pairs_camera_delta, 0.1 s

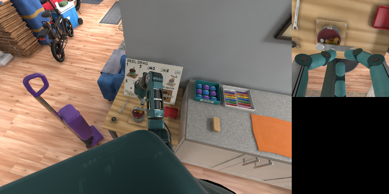R -13 21 818, 3 58 81, 80 47 -36, 19, tips 0 -18 153, 15 9 152, -15 9 152. Base. Head 66 54. Camera 898, 0 -59 -81

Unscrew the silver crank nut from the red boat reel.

position x=-12 y=+5 z=-2 rotation rx=-0.5 ry=-0.9 rz=+1.3 grip=+1 thumb thumb_x=+0 thumb_y=+0 thumb_z=+0 index index_x=+0 index_y=+0 index_z=+0 middle middle_x=+0 middle_y=+0 middle_z=+0
